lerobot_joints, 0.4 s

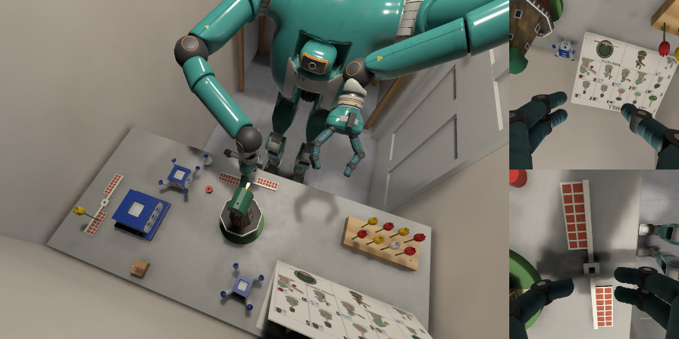R joints 85 41 -84 84 86 -75 -120, 499 -103 36, 0 0 -100, -100 -2 0, 41, tips 0 -30 129, 12 29 130, -12 29 130. L joints 135 53 -121 131 44 -71 45, 512 124 289, 86 7 -51, -15 98 -12, 63, tips 0 41 145, 12 -40 147, -12 -40 147. Torso joints 479. Base. Camera 856 23 832, -44 -13 -89, -34 94 3
{"right_j1.pos": 85.5, "right_j2.pos": 40.7, "right_j3.pos": -83.6, "right_j4.pos": 83.9, "right_j5.pos": 86.0, "right_j6.pos": -74.7, "right_j7.pos": -119.6, "right_grip.pos": 33, "right_thumb_x.pos": 0.0, "right_thumb_y.pos": -29.8, "right_thumb_z.pos": 129.4, "right_index_x.pos": 11.5, "right_index_y.pos": 28.5, "right_index_z.pos": 130.3, "right_middle_x.pos": -11.5, "right_middle_y.pos": 28.6, "right_middle_z.pos": 130.2, "left_j1.pos": 135.0, "left_j2.pos": 52.8, "left_j3.pos": -120.6, "left_j4.pos": 131.4, "left_j5.pos": 44.0, "left_j6.pos": -70.7, "left_j7.pos": 45.0, "left_grip.pos": 50, "left_thumb_x.pos": 0.0, "left_thumb_y.pos": 40.7, "left_thumb_z.pos": 145.2, "left_index_x.pos": 11.5, "left_index_y.pos": -39.7, "left_index_z.pos": 146.7, "left_middle_x.pos": -11.5, "left_middle_y.pos": -39.8, "left_middle_z.pos": 146.6, "t1.pos": 479.2, "forward.pos": 0.0, "left.pos": 0.0, "turn_left.pos": 0.0}

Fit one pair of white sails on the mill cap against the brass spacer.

{"right_j1.pos": 82.4, "right_j2.pos": 38.7, "right_j3.pos": -84.7, "right_j4.pos": 81.8, "right_j5.pos": 83.3, "right_j6.pos": -72.0, "right_j7.pos": -120.3, "right_grip.pos": 33, "right_thumb_x.pos": 0.0, "right_thumb_y.pos": -29.2, "right_thumb_z.pos": 129.1, "right_index_x.pos": 11.5, "right_index_y.pos": 28.9, "right_index_z.pos": 130.4, "right_middle_x.pos": -11.5, "right_middle_y.pos": 28.9, "right_middle_z.pos": 130.3, "left_j1.pos": 135.0, "left_j2.pos": 52.9, "left_j3.pos": -120.6, "left_j4.pos": 131.4, "left_j5.pos": 44.0, "left_j6.pos": -70.7, "left_j7.pos": 45.0, "left_grip.pos": 51, "left_thumb_x.pos": 0.0, "left_thumb_y.pos": 41.0, "left_thumb_z.pos": 145.2, "left_index_x.pos": 11.5, "left_index_y.pos": -40.2, "left_index_z.pos": 146.6, "left_middle_x.pos": -11.5, "left_middle_y.pos": -40.1, "left_middle_z.pos": 146.6, "t1.pos": 479.1, "forward.pos": 0.0, "left.pos": 0.0, "turn_left.pos": 0.0}
